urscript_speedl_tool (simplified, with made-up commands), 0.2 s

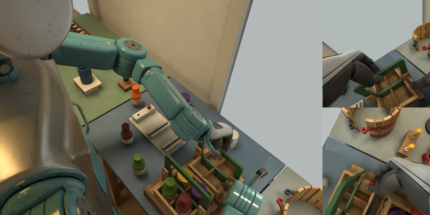R 213 751 332, -17 59 79, 41 77 -48, 3, tips 16 33 124, 16 59 125, 7 45 63. L 195 675 422, 18 98 -12, -74 5 -67, 3, tips 15 -39 123, 20 -57 125, 4 -57 125. Base. Camera 831, 1 75 67, 100 -1 0

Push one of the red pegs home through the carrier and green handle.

right: speedl(in_tool([0.024, 0.000, 0.009, 0.00, 0.00, 0.00]), a=5)
right: rq_move(255)
right: set_thumb([0.000, 0.000, 0.000])
right: set_index([0.000, 0.000, 0.000])
right: set_middle([0.000, 0.000, 0.000])
left: speedl(in_tool([0.000, 0.000, 0.000, 0.00, 0.00, 0.00]), a=5)
left: rq_move(255)
left: set_thumb([0.000, 0.000, 0.000])
left: set_index([0.000, 0.000, 0.000])
left: set_middle([0.000, 0.000, 0.000])
set_base([0.000, 0.000, 0.00])
